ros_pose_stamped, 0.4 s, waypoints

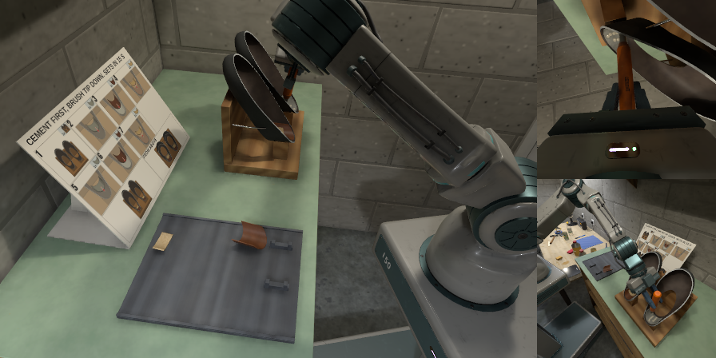R 232 -627 209, -12 -71 -69, 94 -31 16, 25. Camera 501 311 665, -17 -73 -66, -98 19 4
pose: {position: {x: 0.2323, y: -0.6269, z: 0.2087}, orientation: {x: 0.763, y: 0.515, z: -0.268, w: 0.285}}
gripper: {position: 0.0250}

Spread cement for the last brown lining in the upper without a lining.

pose: {position: {x: 0.2091, y: -0.6188, z: 0.2086}, orientation: {x: 0.763, y: 0.515, z: -0.267, w: 0.284}}
gripper: {position: 0.0014}
